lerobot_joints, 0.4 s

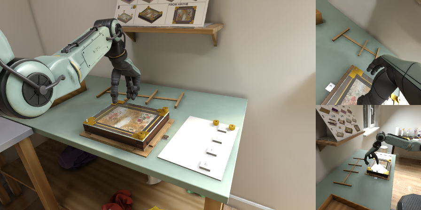R joints -36 22 83 -4 -84 11, 550 357 91, -24 -11 -97, 87 42 -26, 84, tips 20 4 149, 30 108 150, 8 107 150, -13 49 80. Torso joints 740. Base. Camera 242 -281 411, 53 71 -46, 79 -61 -3
{"j1.pos": -36.5, "j2.pos": 22.4, "j3.pos": 82.7, "j4.pos": -4.1, "j5.pos": -83.6, "j6.pos": 10.6, "grip.pos": 73, "thumb_x.pos": 19.5, "thumb_y.pos": 4.3, "thumb_z.pos": 148.7, "index_x.pos": 30.4, "index_y.pos": 107.8, "index_z.pos": 149.6, "middle_x.pos": 7.7, "middle_y.pos": 107.2, "middle_z.pos": 149.8, "ring_x.pos": -13.3, "ring_y.pos": 48.6, "ring_z.pos": 79.7, "t1.pos": 740.0, "forward.pos": 0.0, "left.pos": 0.0, "turn_left.pos": 0.0}

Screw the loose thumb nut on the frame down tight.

{"j1.pos": -34.5, "j2.pos": 18.1, "j3.pos": 89.8, "j4.pos": -3.4, "j5.pos": -84.6, "j6.pos": 8.6, "grip.pos": 59, "thumb_x.pos": 19.5, "thumb_y.pos": 13.1, "thumb_z.pos": 148.7, "index_x.pos": 30.4, "index_y.pos": 97.8, "index_z.pos": 149.5, "middle_x.pos": 7.7, "middle_y.pos": 98.4, "middle_z.pos": 149.8, "ring_x.pos": -13.3, "ring_y.pos": 48.8, "ring_z.pos": 79.1, "t1.pos": 740.0, "forward.pos": 0.0, "left.pos": 0.0, "turn_left.pos": 0.0}
